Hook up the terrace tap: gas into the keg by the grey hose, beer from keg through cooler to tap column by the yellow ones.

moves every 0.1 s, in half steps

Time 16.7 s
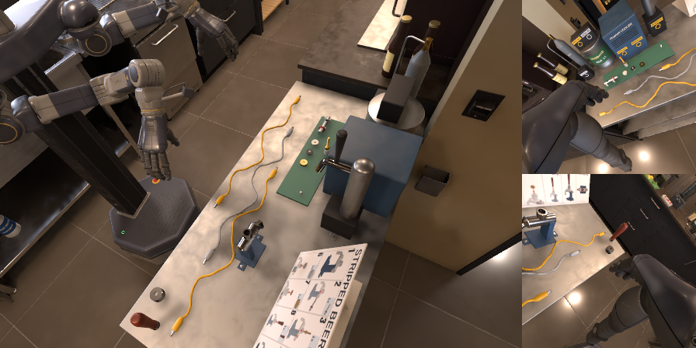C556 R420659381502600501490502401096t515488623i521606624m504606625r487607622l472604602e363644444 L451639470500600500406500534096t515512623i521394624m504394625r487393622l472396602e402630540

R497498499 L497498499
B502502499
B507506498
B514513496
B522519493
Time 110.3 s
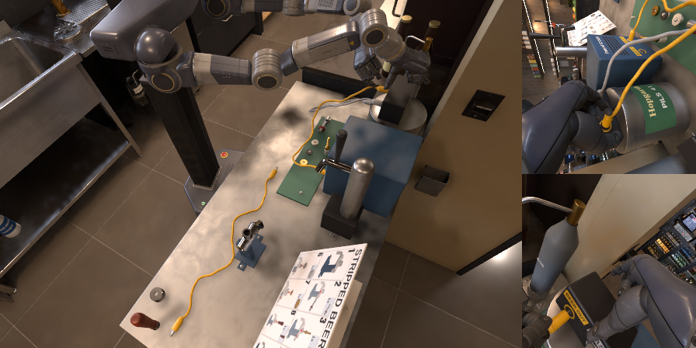C556 R595650431514599502599487492066t515491624i515602625m506543575r490540566l478539559e491634439 L579662452559571463553500585015t515474624i515431625m507457574r490460566l479461560e520643551

R490502502 Li500503500
R485504506
R486512508
R489520505
R491524504 L497504503i500503500
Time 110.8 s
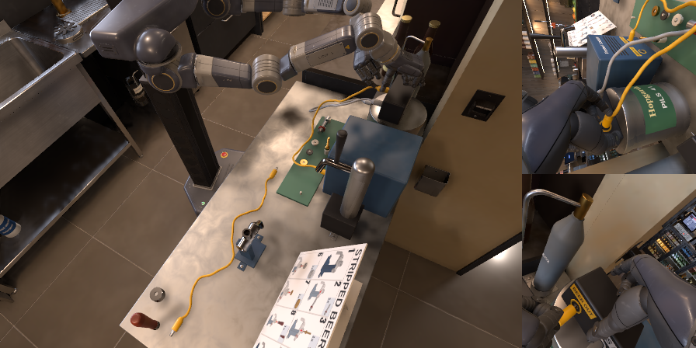C556 R592654432514599502599486492066t515491624i515602625m506543575r490540566l478539559e490640441 L579662452559572463553500585015t515474624i515432626m507457574r490460566l479461560e520643551

R491520504 L498506505
R489510505 L501506502i501503499
R487502506 L506504498i501504499
R485502511 L511500495
R483504516 L515496495
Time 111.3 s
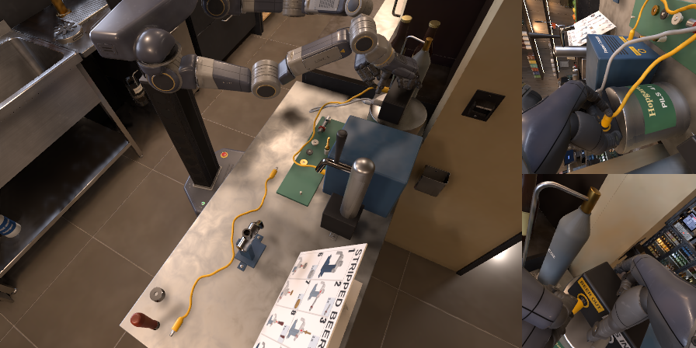C556 R590656433514599502599486492069t515491624i514607623m506543575r490540566l478539559e489645442 L580663452559572463554500584014t515474624i515433625m507457574r490460566l479461560e520643549

R480504520i501494502 L519496494
R479506522i503490504 L523494492
R483506521i504485506 L526488491
R486510517i506480508 L528484490i498497501
R493518509i505480507 L527488493i497495501
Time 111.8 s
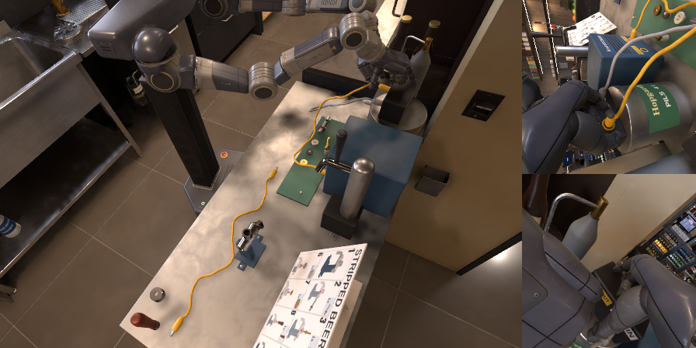C556 R586654437516599501598484492070t515492624i514610622m506543575r490540566l478539559e488650445 L582660451558572463554500584012t515474624i518438624m507457574r490460566l479461560e520641545

Ri504480506 L525496493i496494502
R500520500i503480506 L512504497i498497501
Ri503481505 L501502502i499496501
L496504502i499496501
Ri502482504 L496508500i499496500
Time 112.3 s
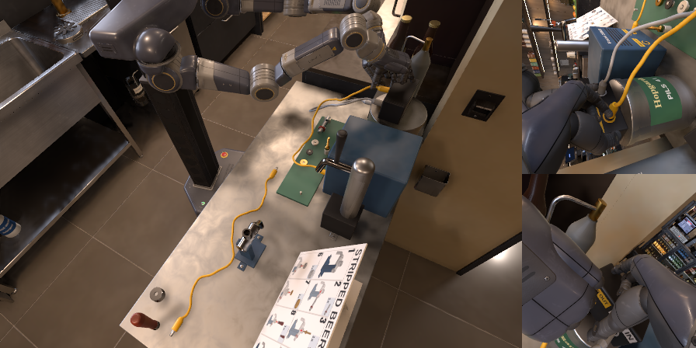C556 R587654437518598501598482492067t515491624i516605624m506543575r490540566l478539559e488651445 L585661451559571463553500585013t515474624i515434625m507457574r490460566l479461560e520641544

Ri502481505 L494508496
L494508492
Ri502481504 L493506490i499495501
Ri502480504 L492504492i499494501
L496502495i499493501e503490497
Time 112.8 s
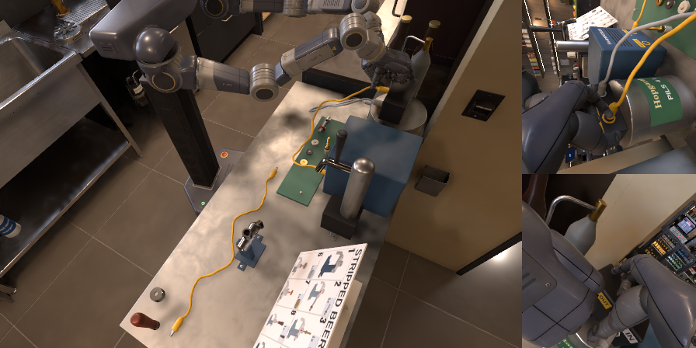C556 R587654437518598501598482492067t515491624i515603625m506543575r490540566l478539559e488651445 L585661450560571463553500585013t515474624i515436625m507456574r490460566l479461560e520641544

R496524502 L497502499i499492501e502492499
R509522490i502480504 L494506501
R522522475 L485512500i500493501
R525524472 L478514501
R521526473i499491501 L479510502
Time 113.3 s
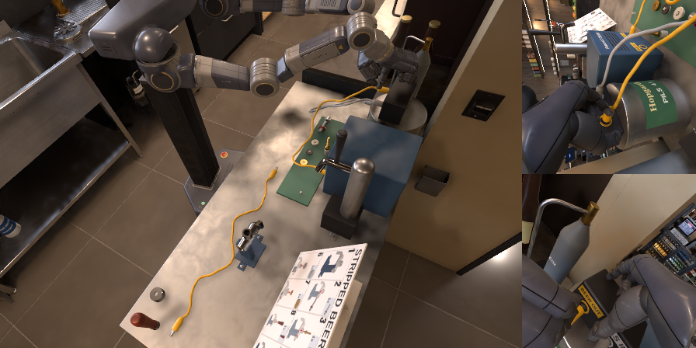C556 R591652434518598502598482493059t515491624i519589628m506543575r490540566l478539559e489645443 L582662452560571463553500585015t515474624i515431625m507456574r490460566l479461560e520642547

R518526475i498498500 L487504499i499495501
R515520478i498502500 L486502497i500497501
R506504484i497505499 L485500500
R502490488i497508498 L483500501i500498501
R497472497i497510498 L480498500i501498501
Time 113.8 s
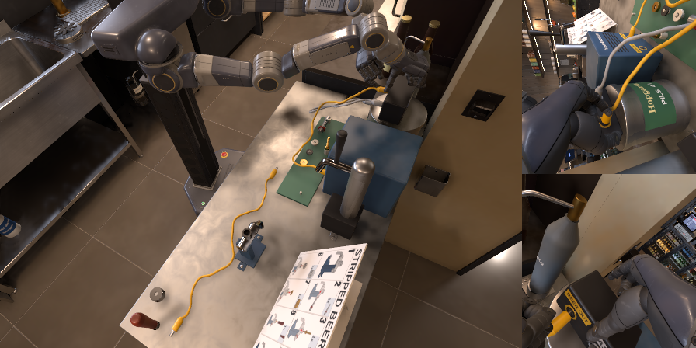C556 R595651430514599502599486493062t515491624i516593627m506543575r490540566l478539559e491636439 L581663452560571463552500585015t515474624i514431626m507457574r490460566l479461560e520643550

Ri499509498
R492494501i500507498 Li501498500
Li501498500
Ri500501500 L487500499
L491496500i501498500
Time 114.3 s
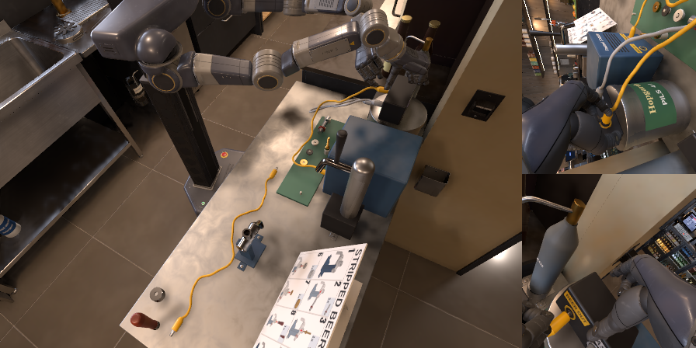C556 R595650430514599502599487492065t515491624i515600626m506543575r490540566l478539559e491634439 L581662452560571463552500585015t515474624i514432626m507457574r490460566l479461560e520643551

R491498500 L496490500
R487502499 L492488497i501499500
R485508500 L489490494
R487516499 L489500494500502500500i500501500
R490522502 L489508496i500502500
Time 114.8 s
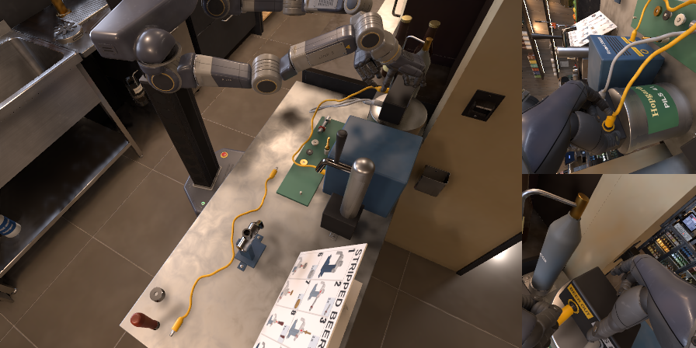C556 R592653430514599502599486492066t515491624i515602625m506543575r490540566l478539559e490639440 L579661451559572463553500585015t515474624i516431626m507457574r490460566l479461560e520642550

R491520504 L493512499
R489516505 L496512500
R487508506 L499508498
R486502508 L503504497i500501500
R484502509 L508500494
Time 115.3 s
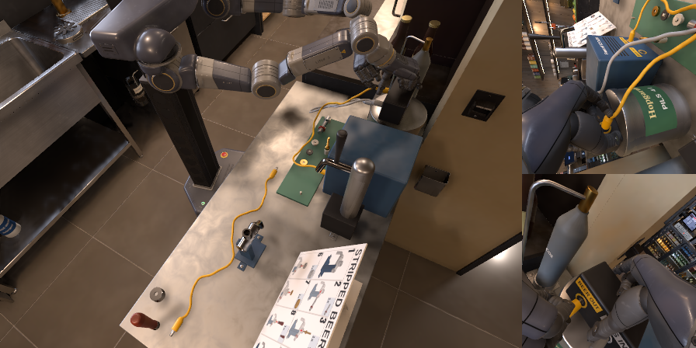C556 R590656432514599502599486492068t515491624i514606624m506543575r490540566l478539559e490645441 L579663451559572462554500584014t515474624i516434625m507457574r490460566l479461560e520644549

R483504512i501497501 L513496494i499500500
R481504517500500500500 L517494495
R480504520i502490504 L521492493i498497500
R484506518i504485506 L525492492
R487510516i505481508 L526490491i497493501
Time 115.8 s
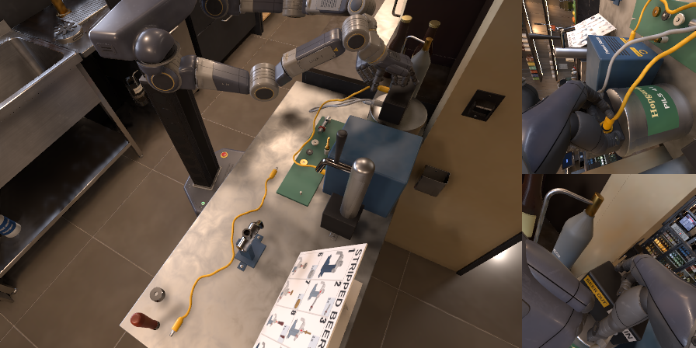C556 R586654435516599501598484491070t515492624i513610622m506543575r490540566l478539559e488649444 L580662450557573462555500583011t515474624i517438623m507457574r490460566l479461560e520642545

Ri505481507 L525490492i496491502
Ri503482506 L525492492i495491502
Ri503482505 L525496493i495490502
Ri503482505 L525498498i494490503
L523500497i494489503
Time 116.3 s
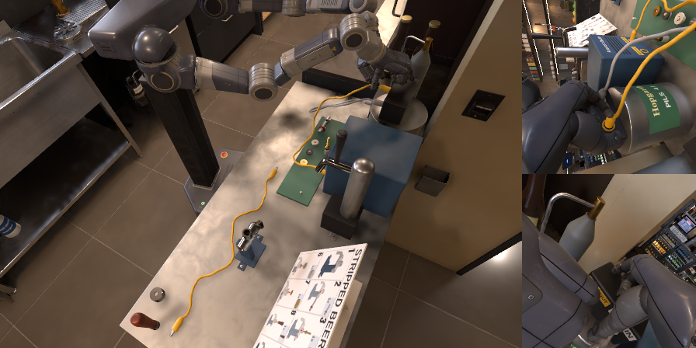C556 R586654436518598501598482491068t515492624i515605624m506543575r490540566l478539559e488650444 L581661451557573462555500583013t515474624i516436624m507457574r490460566l479461560e520641544

Ri502481505 L522504495i494489503e501494497
L520506491i494489502
Ri502482504 L517506488i495488501
L516504487i495488501
L515500485i495487501
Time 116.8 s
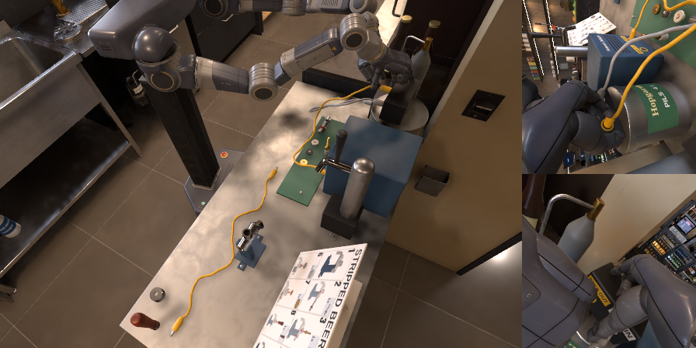C556 R587653436518598501598482491066t515492624i515602625m506543575r490540566l478539559e488650444 L582661451558572462555500583013t515474624i515436625m507457574r490460566l479461560e520641545

hold
R496524500 Li495486501
Ri502482504 L513500490i495485501
hold
Li495486501
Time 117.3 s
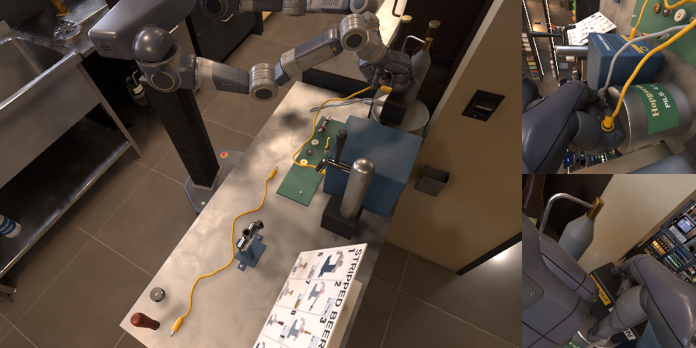C556 R587654436518598501598482491067t515492624i515603625m506543575r490540566l478539559e488650444 L582661450558572462555500584015t515474624i515432625m507456574r490460566l479461560e520640544

Ri502481504
hold
Ri502480504 L509500492i496489501
R496522500 L504500494i496490501
R496518500 L498502496
R496510500 L493504499i497493501
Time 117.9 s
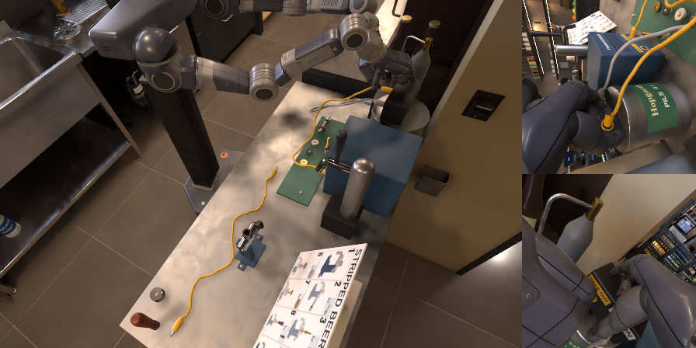C556 R587653436518598501598482491066t515492624i515602625m506543575r490540566l478539559e488650444 L582661450558572462554500584017t515474624i514428626m507456574r490460566l479461560e520641545

R496502500 L485504505i499502500
R497494499i501483503 L480500509i501510499
R502488495 L480498509i502510498
R514488483i500493501 L487500506i501507499
R525490472i499500500 L492502501
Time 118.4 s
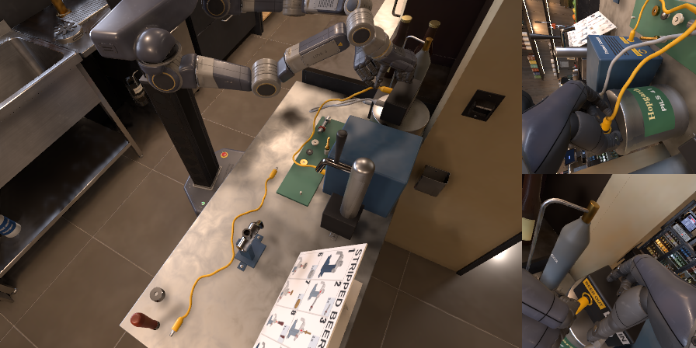C556 R589651434514599501599486492057t515491624i517585628m506543575r490540566l478539559e490643443 L579662452559571463554500584015t515474624i515431626m507457574r490460566l479461560e520643550

R525494472i499508499
R515498480i498514497
R505498491i499513497 Li500501500
Ri499509498
hold
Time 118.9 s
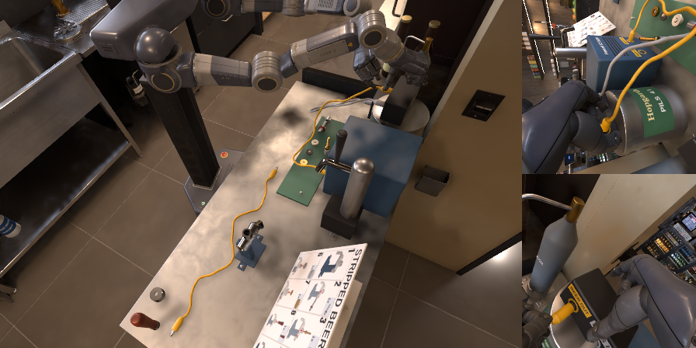C556 R594650430514599502599486492065t515491624i515600625m506543575r490540566l478539559e491636439 L579663452559572463554500584014t515474624i515433626m507457574r490460566l479461560e520643550

Li501501499
Ri500501500
Li500500499
R496498500 Li499499500
hold
hold
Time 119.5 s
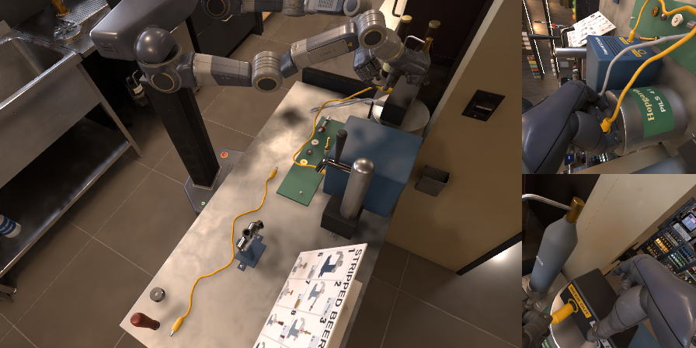C556 R594650430514599502599486492066t515492624i515602625m506543575r490540566l478539559e491636439 L579663452559572463554500584014t515474624i515433625m507457574r490460566l479461560e520643550

L496498500
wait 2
R494502502500508500500 L501498502500504500500
R495508504500514500500 L505498502500506500500
R497518503500514500500 L506500499500504500500
R497526503500510500500 L506500498500502500500
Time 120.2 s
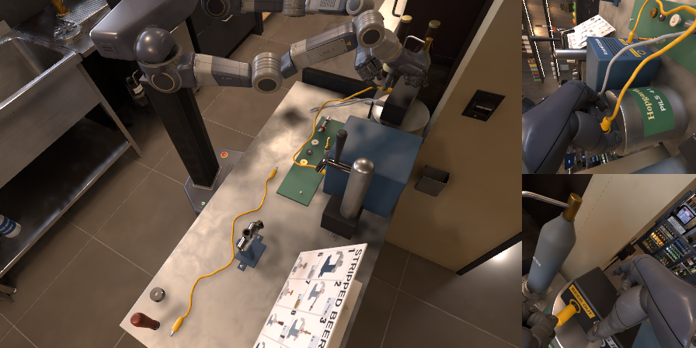C556 R594652430514599501598486484066t515492624i515602625m506543575r490540566l478539559e490638440 L580663452558572461556500583014t515474624i515433625m507457574r490460566l479461560e520643549

R494526502500506500500 L506500498
R492524501 L505498496
R490516502 L503498497i500500501
R489510505 L501500497
R488508507 L499500498
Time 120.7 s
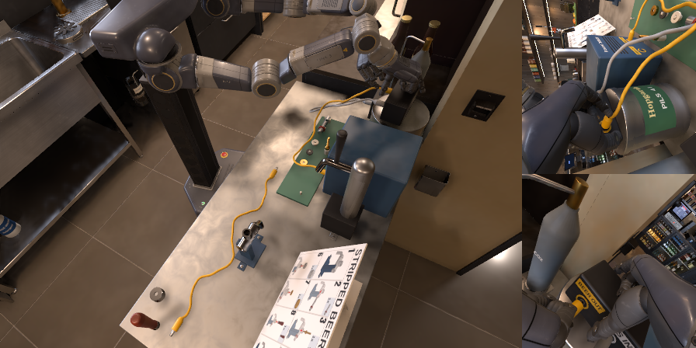C556 R593657431515599500597486481068t515492624i515606624m506543575r490540566l478539559e490644442 L582663451558572461556500583014t515474624i515433626m507457574r490460566l479461560e520643547

R488506507i501495502
R490504507i501493503 Li500499500
Ri501490503
Ri502489504
Ri502488504
Ri502487504
R494510507i502485505 L501500497
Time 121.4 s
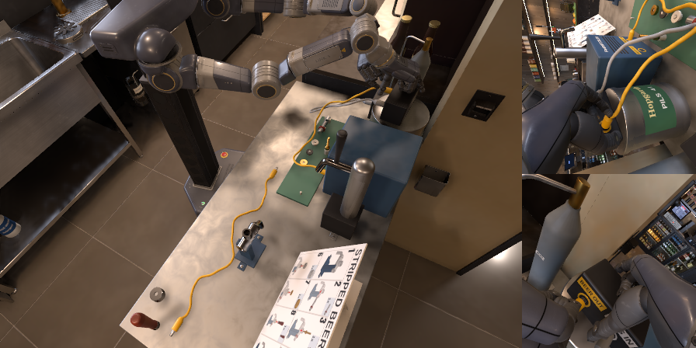C556 R592657431515599500597485481068t515492624i514607623m506543575r490540566l478539559e489646442 L582663451558572461556500583014t515474624i515433626m507457574r490460566l479461560e520642547

R492514508i502485505 L507498495i500499500
R488518512i502485505 L510498493
R483524516i502483505 L516496491i499497500
R478530520i503481506 L520494491
R475534524i504477507 L524494490i497495501
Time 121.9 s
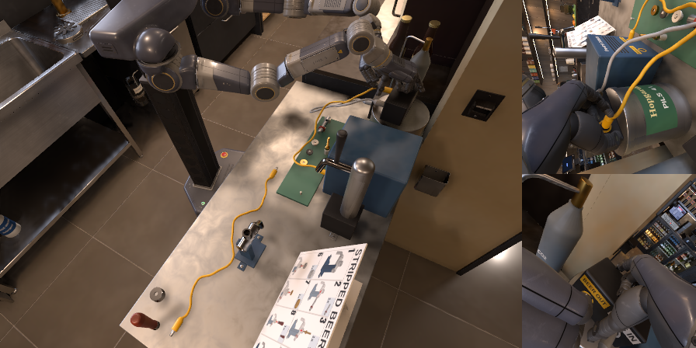C556 R591658432517599500597483480072t515492624i512614620m506543575r490540566l478539559e488649443 L583663450556573461558500582013t515474624i517436624m507457574r490460566l479461560e520641543

R478536525i505471509 L527494486i497494502
R478538525i506465511 L528492484i495493502
R482538523i507460513 L529490485
Ri508456514 L529490487i493490503
Ri508454515 L528490490i493488503
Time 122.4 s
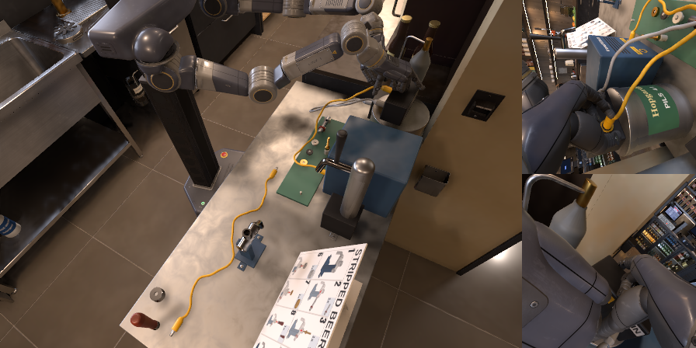C556 R589658434519598499596481479076t515492624i511622615m506543575r490540566l478539559e487653444 L583662449555574461559500581011t515474624i518439623m507457574r490460566l479461560e520640540

L531492491i492487503
Ri509453515 L532494493i492486503
Ri509452515 L532496493i491486502
L531500491i492486502
Ri509451514 L531502487i491486501
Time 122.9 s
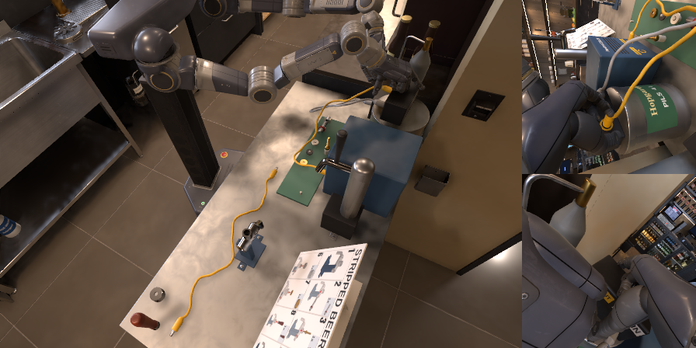C556 R588658433519598499596481478076t515492624i512622615m506543575r490540566l478539559e487653444 L584662450554574460559500581013t515474624i517435625m507457574r490460566l479461560e520639540

Ri509450514 L528504484i491486501
Ri509450514 L526502480i490486501
Li491489501
Ri508450513 Li491488501
L525502487
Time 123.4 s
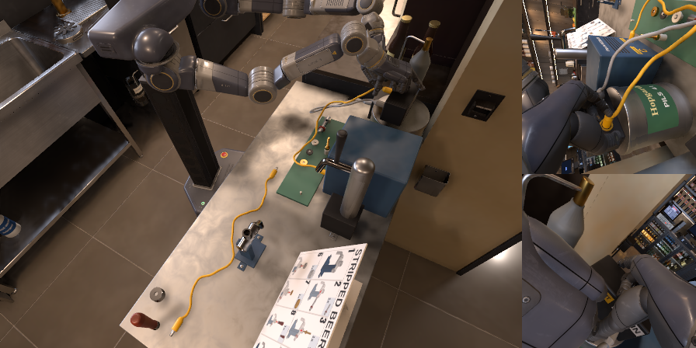C556 R589658433519598499596481478076t515492624i513621616m506543575r490540566l478539559e487653444 L584662449555573460559500581014t515474624i515433625m507457574r490460566l479461560e520640539

Ri509450513
hold
Ri509449513
hold
hold
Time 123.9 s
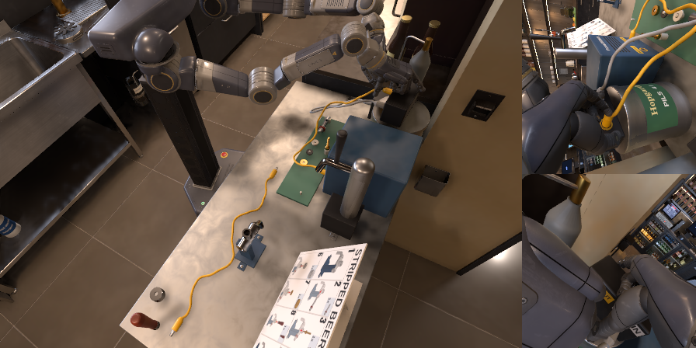C556 R589658432519598499595481477076t515492624i513622616m506543575r490540566l478539559e487653444 L584662448555573460559500581015t515474624i514432626m507457574r490460566l479461560e520640539

Ri510449513
hold
hold
Ri510448514 Li493492500
Li493494500
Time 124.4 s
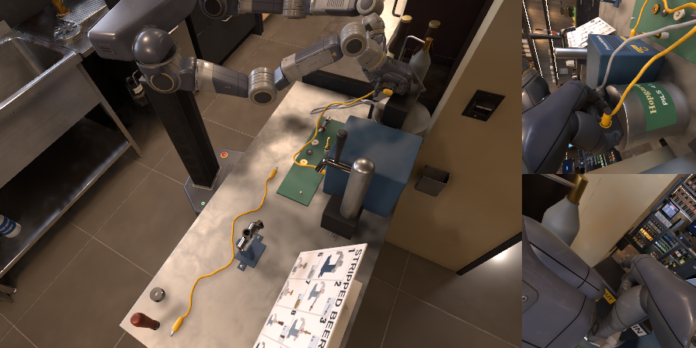C556 R588658431520598499595481476077t515492624i513623615m506543575r490540566l478539559e487653444 L584662448555573460559500581017t515474624i514428626m507456574r490460566l479461560e520640539

Ri511447514 Li494495500
R493534534 Li494496500
R500528526i511446514 L513500501i494497500
R509520520 L508500503i495498500e501496513
R512516517 L502500506i495499500e502496514
R509514516i509454509 L497500508i496500499e499506513
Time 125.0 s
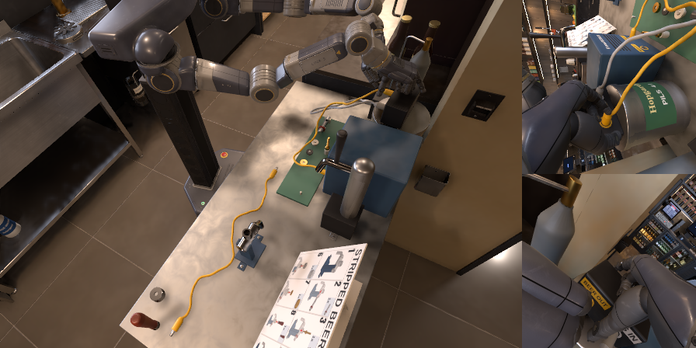C556 R591656429519598499595481477069t515492624i517609623m506543575r490540566l478539559e489649443 L584662448556572460558500582017t515474624i514428627m507457574r490460566l479461560e521640542

R507508517 L495502509i496501499
R505498515i506465504 L492502508i496502499
R499480518 L491498508i497504499
R491462519i503475502 L491494508
R478446514i501479501 L490486507i498506499
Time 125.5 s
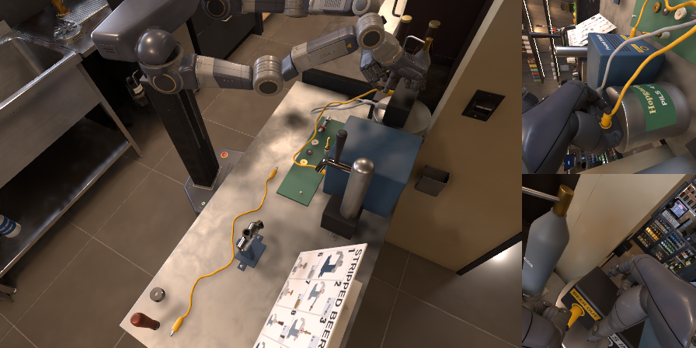C556 R595652429515599500597486479061t515491624i524591628m506543575r490540566l478539559e491639441 L583662449557572461556500583017t515474624i514427626m507457574r490460566l479461560e520641545

R461444506i499483501 L490480502i498507498
R452454495i495517498 L491484484i499505499
R443470490i493527497 L497496467i500501500
R434482489i493525496 L508506462
R428488494e492542512 L514512468
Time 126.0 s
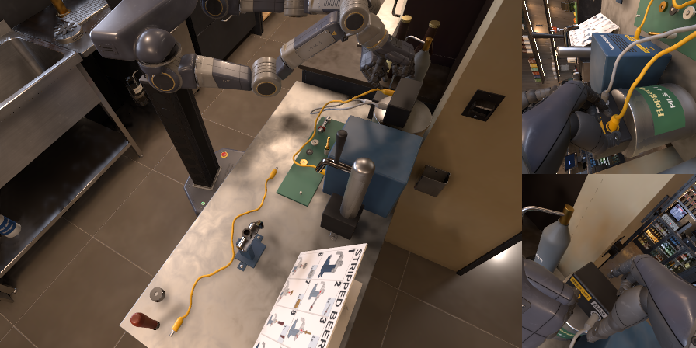C556 R582641429514599500597486482062t515492624i518594627m506543575r490540566l478539559e490644442 L582659445558572461556500583014t515474624i515433626m507457574r490460566l479461560e520639540

R436492499 L513514479
R453496503 L509512490
R475498502 L506508498
R491500500 Li501501499
hold
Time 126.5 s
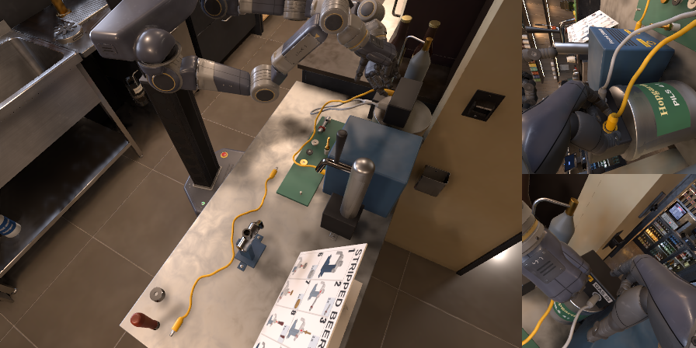C556 R571640428514599500597486482065t515492624i516600626m506543575r490540566l478539559e488650444 L586663441558572461556500583015t515474624i515432626m507457574r490460566l479461560e520639534

hold
Li500502500
hold
R499498503 L495500504
L496500506i500503500
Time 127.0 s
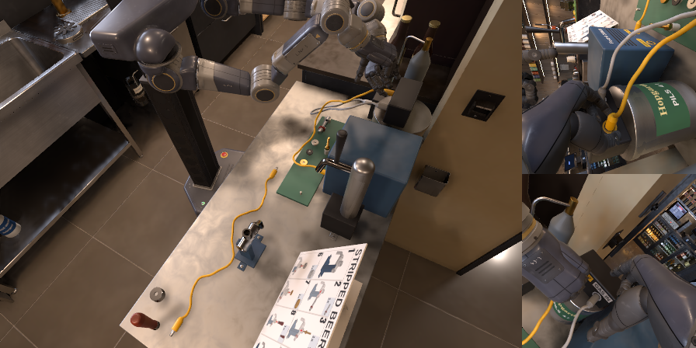C556 R571640428514599500597486482065t515492624i516600626m506543575r490540566l478539559e488650443 L586663441558572461556500583015t515474624i515431626m507457574r490460566l479461560e520639534

R499498503
hold
Li501505499
Lt501499500i501506499
L497500499t501495500i501504499
L498500496i500503500
L498498494t500495500
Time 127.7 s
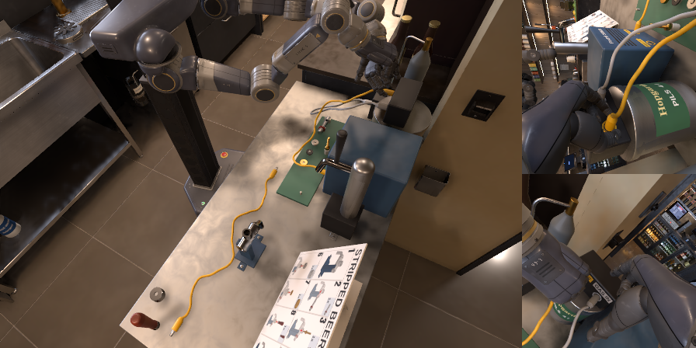C556 R571640428514599500597486482065t515492624i516600626m506543575r490540566l478539559e488650444 L586663441558572461556500583011t515470624i515432626m507457574r490460566l479461560e520639534

L496498495t500496500i500501500
L496498495t499496500
L495498498t500496500
L494498501t500496500
L493498503t500496500
